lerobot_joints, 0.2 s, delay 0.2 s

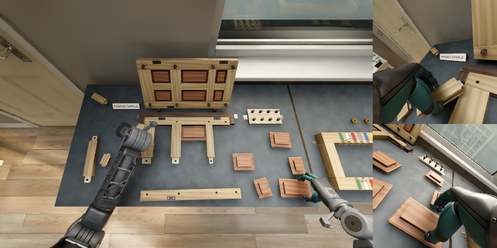R joints -64 25 38 120 62 -36 -22, 207 -506 46, 0 1 -100, 100 -6 0, 55, tips 15 11 125, 23 82 125, 6 81 125, -10 40 66. L joints -3 14 -23 114 -27 -97 75, 439 249 75, 3 3 -100, -56 -83 -4, 29, tips 15 -24 124, 24 -68 126, 7 -68 126, -10 -42 56. Torso joints 427. Base. Head 0 69. Camera 216 0 785, 36 0 -93, 0 -100 0
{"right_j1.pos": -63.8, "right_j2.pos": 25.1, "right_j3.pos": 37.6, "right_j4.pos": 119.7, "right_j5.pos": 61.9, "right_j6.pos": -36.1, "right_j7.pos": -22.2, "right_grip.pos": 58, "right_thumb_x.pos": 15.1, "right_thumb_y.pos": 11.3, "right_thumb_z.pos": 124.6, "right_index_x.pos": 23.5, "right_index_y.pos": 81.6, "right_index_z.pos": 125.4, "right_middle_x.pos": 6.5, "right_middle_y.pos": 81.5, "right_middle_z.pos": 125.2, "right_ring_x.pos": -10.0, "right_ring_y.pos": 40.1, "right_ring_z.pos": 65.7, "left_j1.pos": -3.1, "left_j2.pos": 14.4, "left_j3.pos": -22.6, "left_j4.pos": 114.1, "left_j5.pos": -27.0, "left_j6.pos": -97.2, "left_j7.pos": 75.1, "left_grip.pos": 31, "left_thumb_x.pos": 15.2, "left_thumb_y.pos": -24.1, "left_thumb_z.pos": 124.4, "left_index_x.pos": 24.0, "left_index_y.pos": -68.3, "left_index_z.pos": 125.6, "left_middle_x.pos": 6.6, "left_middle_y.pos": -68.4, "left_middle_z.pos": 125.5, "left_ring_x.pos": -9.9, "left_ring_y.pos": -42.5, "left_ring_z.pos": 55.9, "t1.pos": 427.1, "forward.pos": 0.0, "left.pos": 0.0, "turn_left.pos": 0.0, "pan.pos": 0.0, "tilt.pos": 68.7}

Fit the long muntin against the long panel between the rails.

{"right_j1.pos": -63.7, "right_j2.pos": 25.1, "right_j3.pos": 37.6, "right_j4.pos": 119.7, "right_j5.pos": 61.9, "right_j6.pos": -36.0, "right_j7.pos": -22.2, "right_grip.pos": 58, "right_thumb_x.pos": 14.4, "right_thumb_y.pos": 11.3, "right_thumb_z.pos": 124.6, "right_index_x.pos": 23.5, "right_index_y.pos": 81.3, "right_index_z.pos": 125.4, "right_middle_x.pos": 6.4, "right_middle_y.pos": 81.6, "right_middle_z.pos": 125.2, "right_ring_x.pos": -10.1, "right_ring_y.pos": 40.6, "right_ring_z.pos": 65.1, "left_j1.pos": -7.6, "left_j2.pos": 15.0, "left_j3.pos": -34.3, "left_j4.pos": 120.4, "left_j5.pos": -29.7, "left_j6.pos": -94.2, "left_j7.pos": 70.6, "left_grip.pos": 15, "left_thumb_x.pos": 16.3, "left_thumb_y.pos": -38.3, "left_thumb_z.pos": 121.2, "left_index_x.pos": 22.4, "left_index_y.pos": -61.2, "left_index_z.pos": 123.4, "left_middle_x.pos": 6.2, "left_middle_y.pos": -61.1, "left_middle_z.pos": 123.3, "left_ring_x.pos": -9.9, "left_ring_y.pos": -42.1, "left_ring_z.pos": 56.4, "t1.pos": 427.6, "forward.pos": 0.0, "left.pos": -0.2, "turn_left.pos": 0.0, "pan.pos": 0.0, "tilt.pos": 68.7}
